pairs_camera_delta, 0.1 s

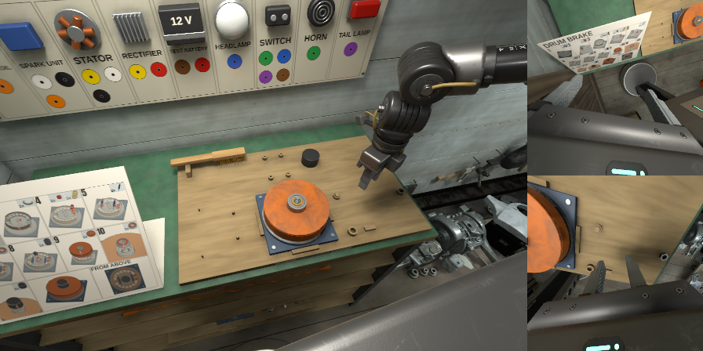R 267 11 651, 0 64 77, 77 -49 41, 36. L -426 -8 183, 10 47 88, 96 18 -20, 110. Base. Head -18 50. Camera 631, 0 -64 -77

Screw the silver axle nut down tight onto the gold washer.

R: position x=+50 y=-6 z=+14 rotation rx=+0.3 ry=-8.2 rz=-10.7 | L: position x=+0 y=+0 z=+0 rotation rx=+0.0 ry=+0.0 rz=+0.0 | base forward=+0 left=+0 turn_left=+0.0
